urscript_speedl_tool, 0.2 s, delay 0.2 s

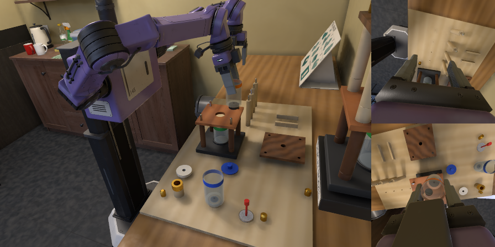R 121 341 747, 25 96 -10, -38 0 -92, 51. L 174 364 1057, 0 100 0, 92 0 -38, 73. Base. Camera 627, -6 53 85, 99 10 0

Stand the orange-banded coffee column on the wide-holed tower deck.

speedl(in_tool([-0.084, -0.026, 0.116, 0.00, 0.00, 0.00]), a=5) # right
rq_move(130) # right
speedl(in_tool([0.000, 0.000, 0.000, 0.00, 0.00, 0.00]), a=5) # left
rq_move(57) # left
set_base([0.000, 0.000, 0.00])
